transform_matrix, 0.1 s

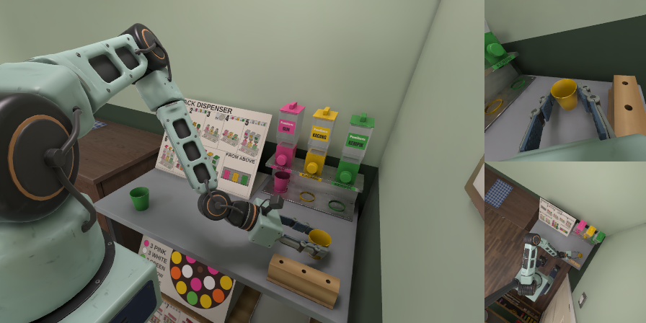R 455 -259 48, 46 -79 -41, -87 -50 0, 53. Base. Camera -32 -270 506, 80 37 -48, 45 -89 5
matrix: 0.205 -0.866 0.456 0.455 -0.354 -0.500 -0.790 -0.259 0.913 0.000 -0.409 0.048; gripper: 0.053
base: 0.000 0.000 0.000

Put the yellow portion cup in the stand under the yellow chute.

matrix: 0.209 -0.859 0.467 0.456 -0.352 -0.511 -0.784 -0.259 0.912 0.000 -0.409 0.055; gripper: 0.043
